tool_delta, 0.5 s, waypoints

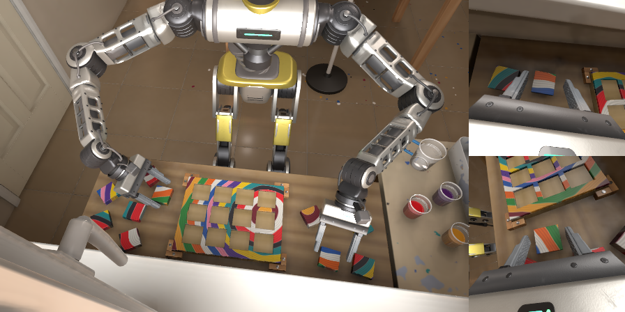R -226 816 401, 66 73 -18, -26 0 -97, 70. L 235 790 223, -23 70 -67, -95 0 32, 70. Base. Camera 1643, -1 84 54, 100 2 0

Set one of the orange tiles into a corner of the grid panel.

R496500505500500500500 L500500500500500500500 B500500500
